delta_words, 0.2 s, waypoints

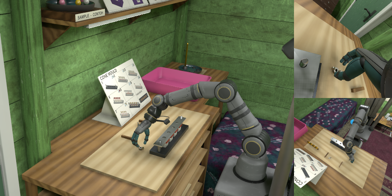R 13 806 1340, 0 100 0, -85 0 -53, 32, tips 12 17 104, 17 61 105, 4 62 105. Base. Camera 854, 2 39 92, 100 -5 0

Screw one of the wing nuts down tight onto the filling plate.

R right 0 tipaway 0t500500500i500500500m500500500 B500500500
